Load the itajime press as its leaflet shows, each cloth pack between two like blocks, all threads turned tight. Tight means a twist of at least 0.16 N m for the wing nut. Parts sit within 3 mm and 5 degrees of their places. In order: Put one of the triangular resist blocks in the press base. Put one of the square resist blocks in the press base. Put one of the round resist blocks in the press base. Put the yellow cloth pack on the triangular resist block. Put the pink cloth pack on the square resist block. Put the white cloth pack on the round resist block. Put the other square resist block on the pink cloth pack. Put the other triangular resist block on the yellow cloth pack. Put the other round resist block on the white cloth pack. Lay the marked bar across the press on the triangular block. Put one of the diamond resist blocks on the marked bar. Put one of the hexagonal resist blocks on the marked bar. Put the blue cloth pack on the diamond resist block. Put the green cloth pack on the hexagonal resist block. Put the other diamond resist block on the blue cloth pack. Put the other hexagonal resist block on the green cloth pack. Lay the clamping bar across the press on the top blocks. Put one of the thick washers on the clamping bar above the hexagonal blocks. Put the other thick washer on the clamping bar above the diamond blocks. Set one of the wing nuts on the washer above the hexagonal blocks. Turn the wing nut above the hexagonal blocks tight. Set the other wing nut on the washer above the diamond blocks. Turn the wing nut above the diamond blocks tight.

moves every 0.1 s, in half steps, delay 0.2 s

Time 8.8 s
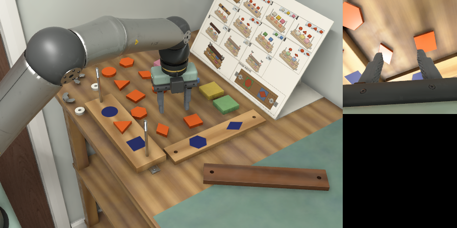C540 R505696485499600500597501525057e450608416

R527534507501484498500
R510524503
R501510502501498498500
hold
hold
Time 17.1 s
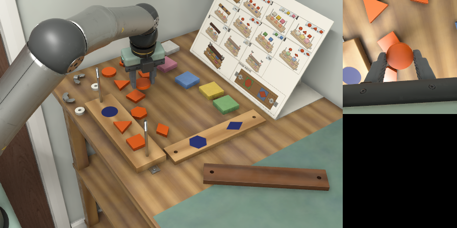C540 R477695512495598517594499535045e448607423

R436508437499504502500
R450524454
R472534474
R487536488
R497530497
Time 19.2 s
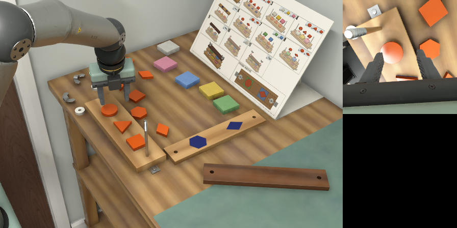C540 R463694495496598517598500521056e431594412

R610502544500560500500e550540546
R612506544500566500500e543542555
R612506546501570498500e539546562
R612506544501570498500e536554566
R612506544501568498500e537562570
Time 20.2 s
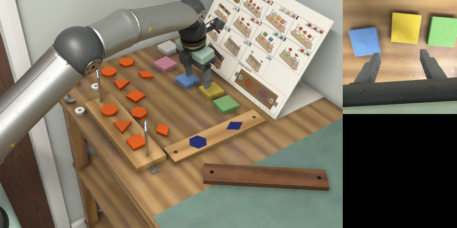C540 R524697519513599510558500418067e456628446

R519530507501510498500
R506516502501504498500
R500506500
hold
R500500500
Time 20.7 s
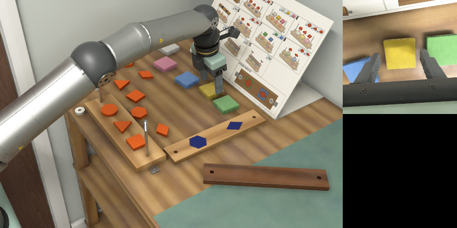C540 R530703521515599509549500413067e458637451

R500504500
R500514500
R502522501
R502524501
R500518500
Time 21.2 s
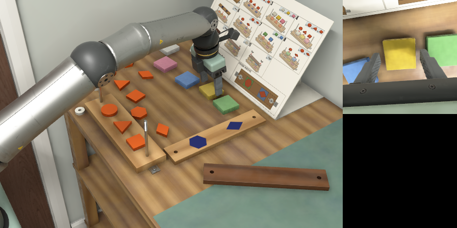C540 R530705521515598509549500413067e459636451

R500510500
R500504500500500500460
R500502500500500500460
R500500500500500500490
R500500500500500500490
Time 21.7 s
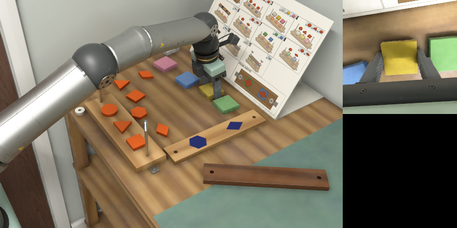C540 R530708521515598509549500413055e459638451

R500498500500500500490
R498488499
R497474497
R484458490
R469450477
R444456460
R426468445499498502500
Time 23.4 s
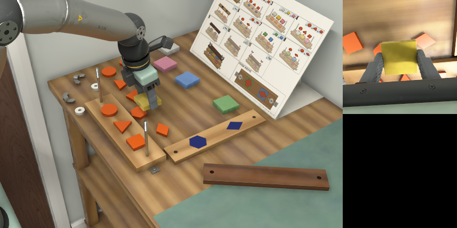C540 R482691487515598509553500415055e423591420

R463534476
R483538487
R495534497
R500522500
R500510500
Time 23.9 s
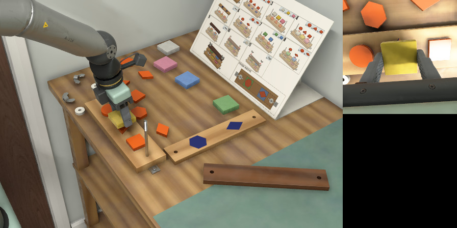C540 R468698477514599509554500416055e412586416

hold
hold
hold
R500500500500500500511
hold
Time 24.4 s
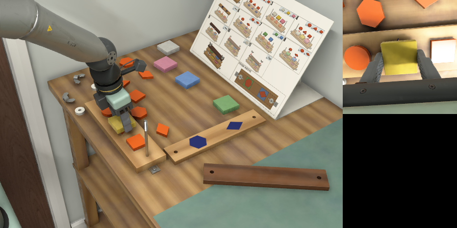C540 R468700477514599509554500416055e414587416

hold
hold
R499492502
R499478502
R503464511
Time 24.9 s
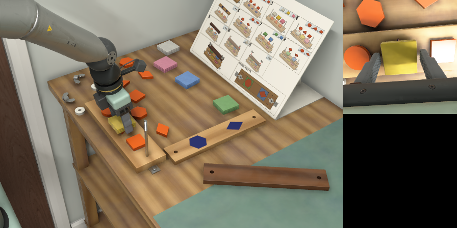C540 R468700477514599509554500416066e414587416

R511456528501498498500
R522464556
R531480587502496499500
R538496607503494497506
R540504614503494497500
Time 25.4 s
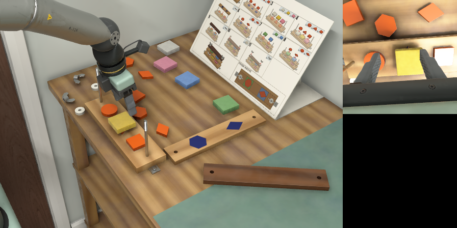C540 R471691486515598510555500417066e413587417

R541508619503494495500e572550565
R541510619503492495500
R541510619503492495500
R543510619503492495500
R540510620505492495500
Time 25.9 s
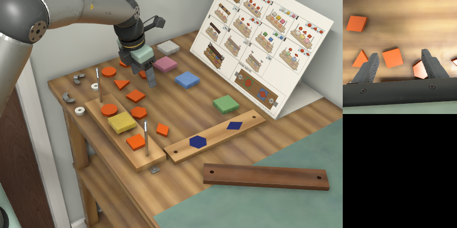C540 R482692518517598513561500421072e432599433

R541510619505494495500
R537518609503494495500
R531530593503496497500
R524536564503496497500
R514536533
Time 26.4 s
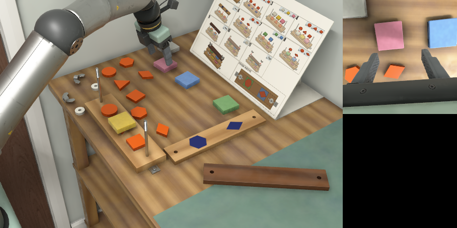C540 R493696549520597517565500424072e442621457

R505524512
R501512504
hold
hold
hold
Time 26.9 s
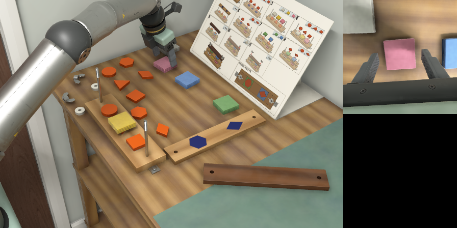C540 R495703556521596518566500425072e444632465

R502512501
R502524501
R500524500
R500518500
R500512500
R500504500500500500460
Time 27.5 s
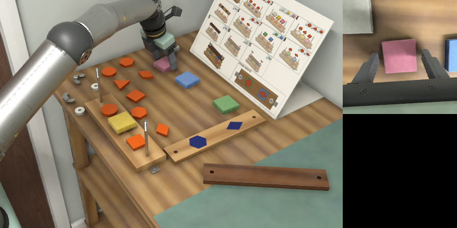C540 R496707556521596518566500425072e444633465

R500498500500500500460
R500500500500500500460
R500502500500500500490
R500498500500500500490
R501486498500502500490
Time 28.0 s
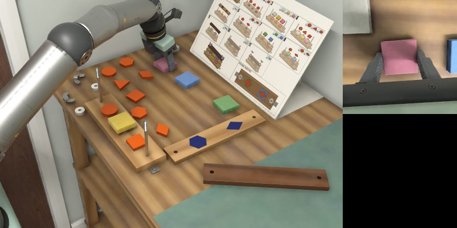C540 R496708556521596518566500425055e444633466

R499470496500504500500
R495458478500510500500
R493454457500520500500
R489458427500534500500
R485470401499544502500e475416438
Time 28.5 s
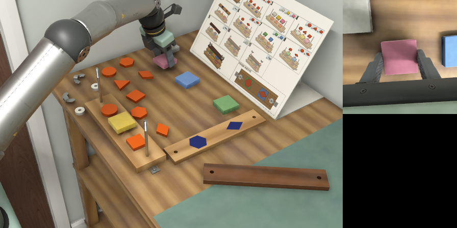C540 R495703554521596517563500423055e443629464

R483480384500554500500e468418435
R480486379500562500500
R479488378498568501500
R479488376498572501500
R477490378498572501500
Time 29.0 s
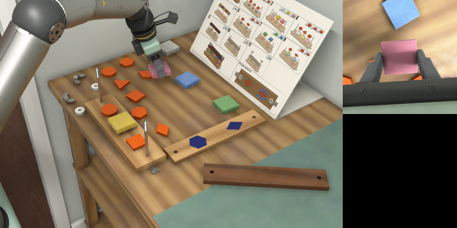C540 R491695527527596507523501403055e434607448

R477488378499572502500
R479488376499572502500
R477488378498570501500
R476492380498564499500
R477494384500556500500
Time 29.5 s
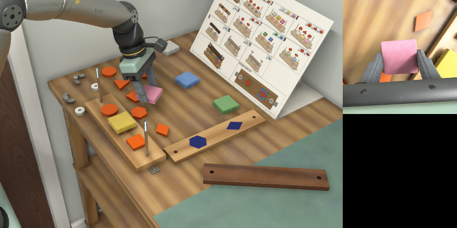C540 R485692493525596489456501410055e421594436

R480506397499546502500
R484520419498534501500
R491534450498522501500
R495540474500512500500
R498536491
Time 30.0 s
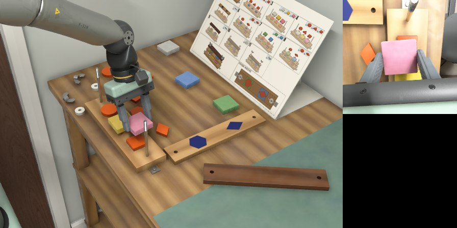C540 R479693464516596478419500441055e412588425

R500522500
R501510502500500500500
hold
R500500500
hold
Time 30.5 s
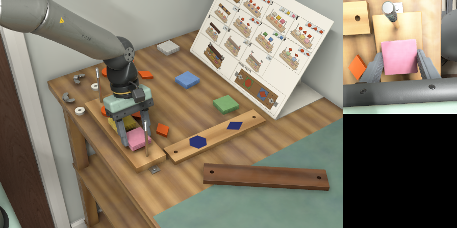C540 R478700460515596477416500445055e414589427

R500500500500500500511
hold
R500498500
R500486500
R501472502
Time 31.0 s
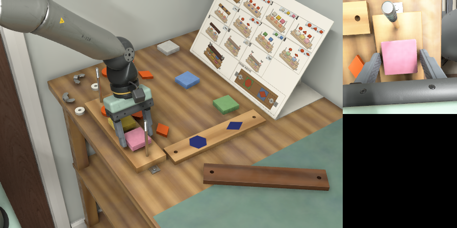C540 R478700460515596477416500446066e414589427

R504462516498494499500
R507458535498488499500
R511468567497478497500
R517484593495470497523
R523498609493462494500
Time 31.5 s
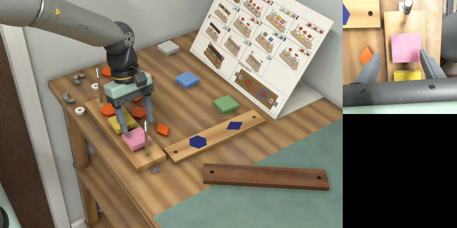C540 R479691466517596477420500440066e412588426

R523502614494456492500e534530552
R524504618494450490500
R524506618494448490500
R524506620497446489500
R523506622497442489500
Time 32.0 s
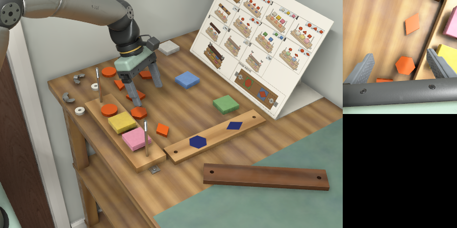C540 R486691497532593481450500413089e420595439

R523506622499442487500
R523506622499442487500
R523504624501442488500
R523506624504444486500
R521506624504446486500
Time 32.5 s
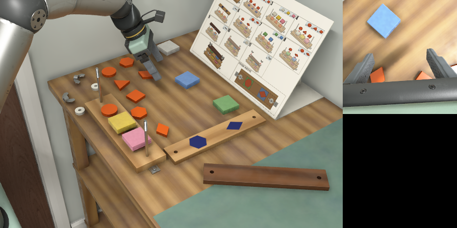C540 R492692530547589500502499400089e426606454

R519506623505448489500
R519508623505452491500
R519510617505458491500
R515522599506466493500
R513532576505476495500
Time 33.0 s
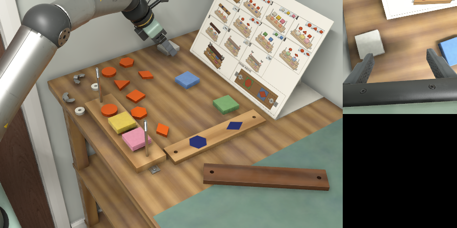C540 R498694564549583526548499412089e433622466

R509534544503486497500
R503530519502492499500
R500514506502496499500
hold
R500500500
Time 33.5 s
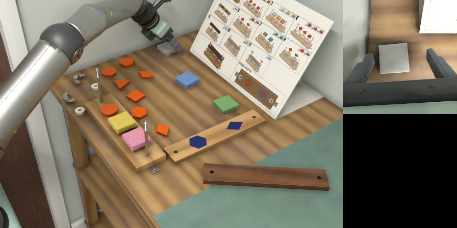C540 R500702578546581536562500421089e437639475

hold
hold
hold
R500512500e507506498
R500524500
R502526501
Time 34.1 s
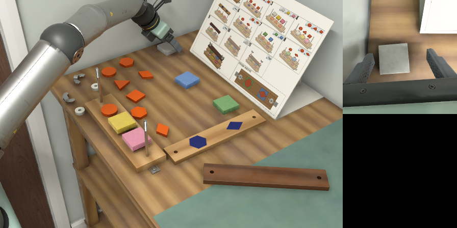C540 R500702578546581536562500421089e437639475

R502518501
R500510500
R500504500500500500460
R500500500500500500460
R500500500500500500460
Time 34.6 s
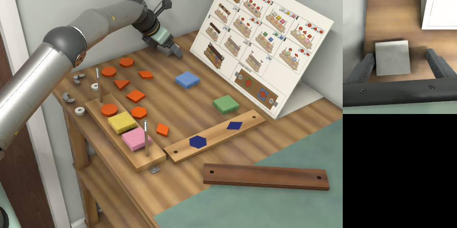C540 R500707578546581536562500421088e438641476

R500500500500500500490
R500498500500500500490
R500486500500498500490
R499470496
R494456478500490500500
R485450455500480500500
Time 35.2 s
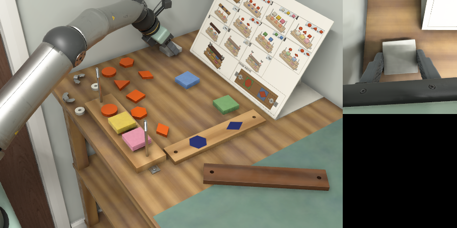C540 R500706579546581536562500422055e438641475

R475456423500470500500
R466472402499462502500
R463480389499452502500
R460486386499446502500e546444357
R458488385499442502500e548464358
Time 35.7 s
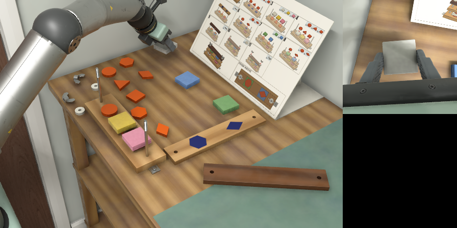C540 R495695563537581546578500437055e441619456

R460486388499440502500e538478365
R458486387499438502500e536492367
R456488385499436502500e543514362
R453486382499438502500e546530359
R451484381499440502500e536538367
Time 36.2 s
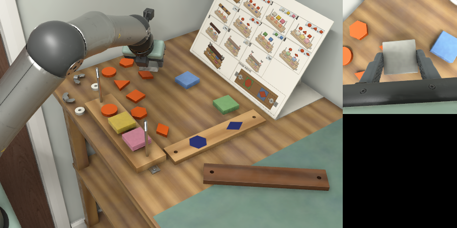C540 R483691531509581558599499486055e450608419

R442486391501444502500
R432494405501452502500
R428506427499460502500
R431520447499468502500
R452538469499478502500
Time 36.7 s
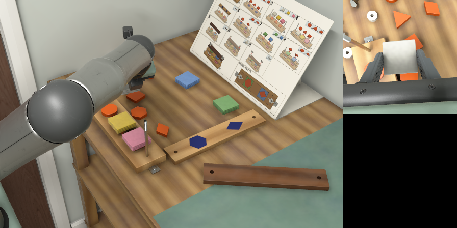C540 R468688501479581555593499538055e456615386

R475550485499486502500
R491542495
R499526498
R500512500
hold
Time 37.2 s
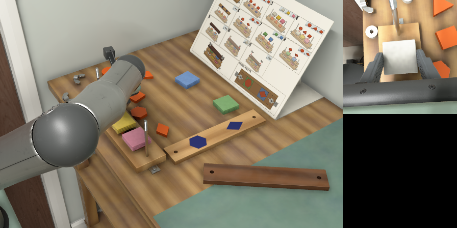C540 R457698493468581549584500554055e459621380

hold
R500500500
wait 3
R500500500500500500511
hold
hold
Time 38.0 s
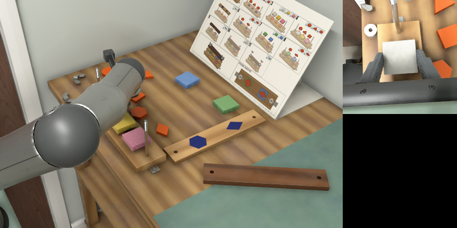C540 R457699493468581549584500554055e460621380

hold
R500496500
R500486500
R503472505497498497500
R510462515491496494500
R522460533482490489500
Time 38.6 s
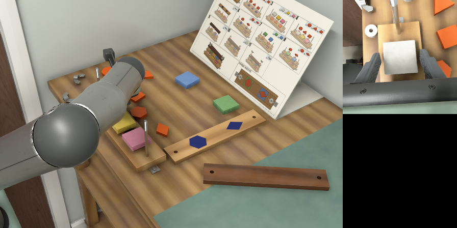C540 R457698493468581550584500554066e459621380

R538476553470484480500
R548494569463480469491
R551512572462478465500
R548528562464480465500
R539548548469484469500
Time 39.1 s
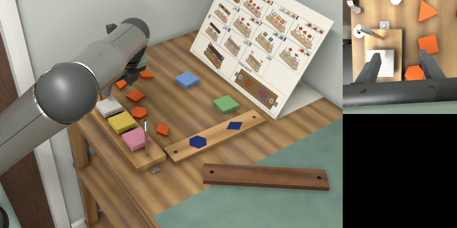C540 R465691504477593528577500564057e457614402

R527558532476486475500e503528583
R517550515486492484500
R507536504494496492500
hold
R500506500
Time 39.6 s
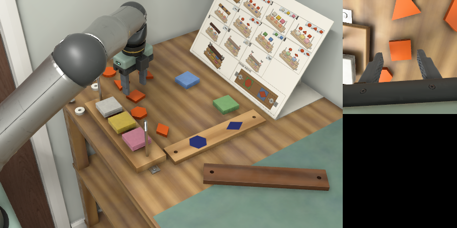C540 R474702515498600501567501574057e457619429

R500500500501500498500
hold
R500504500
R501516498
R501524498
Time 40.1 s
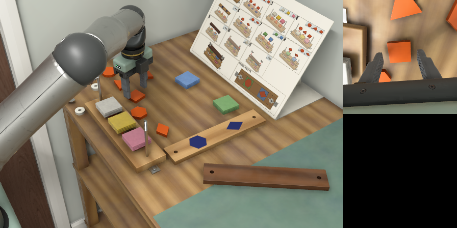C540 R474704515500600500566500575057e457619430

R500522500
R500516500
hold
R500502500500500500460
R500500500500500500460
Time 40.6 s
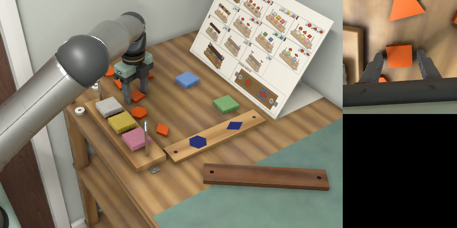C540 R474709515500600500566500575057e458621431

R500500500500500500490
R500500500500500500490
R500496500500500500490
R498482499
R500466494500502500500
R503452474500504500500
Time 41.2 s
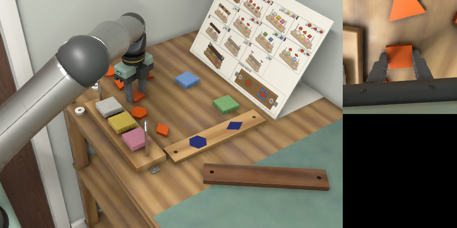C540 R474709515500600500566500575040e458621431

R505448450500508500500
R507452419500512500500e478456426
R506460398499514502500
R509466387499516502500
R508470384499518502500
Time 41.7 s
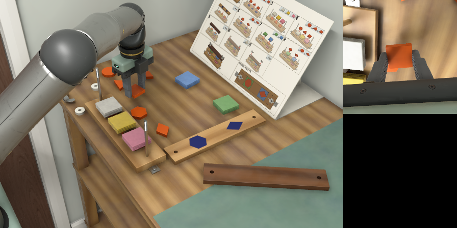C540 R475697504501600500571499571040e454612420

R509474382498518501500
R510480385498516501500e446464423
R508496399500512500500e455476434
R507514421500510500500
R504530453
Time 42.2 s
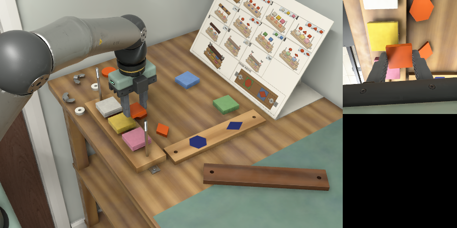C540 R477689473500600500581500559040e439599397

R502538478
R500532492500502500500
R500520500500502500500
hold
hold
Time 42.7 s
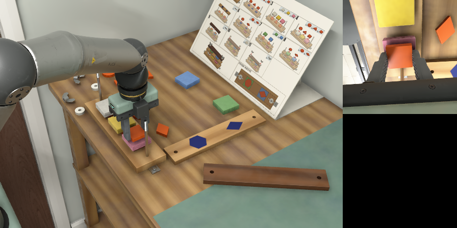C540 R478696461500600500584500554040e437598390

hold
R500502500500500500511
hold
hold
hold
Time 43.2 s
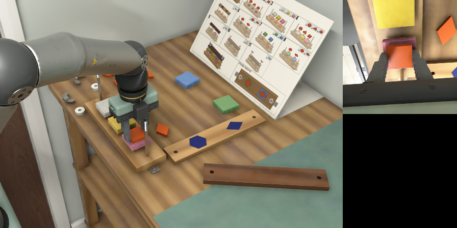C540 R478697461500600500584500554051e437598391

R500496500
R500484500
R501472504
R498462516
R492462537500502500500
R485476564
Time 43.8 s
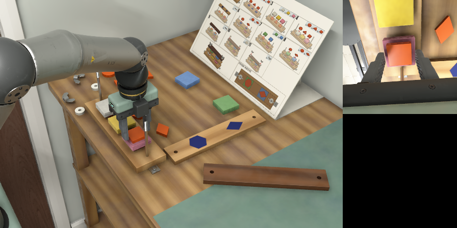C540 R478694461500600500584500554051e436597391

R483492589500504500509e532514550
R479506602500504500500
R478514606500504500500
R477516610500506500500
R477514610500506500500
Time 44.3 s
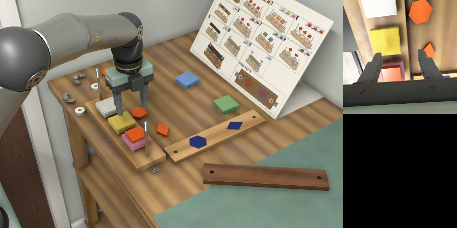C540 R474689480500600500585500552060e441599402

R477516610500504500500e529538584
R477518610502504499500e525544585
R477520608502506499500
R477522602
R484534585500502500500
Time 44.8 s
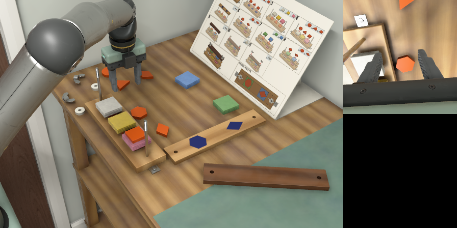C540 R468694510500600499588500548060e449609426

R488540561500502500500
R493536533
R497526512
R501514502
hold
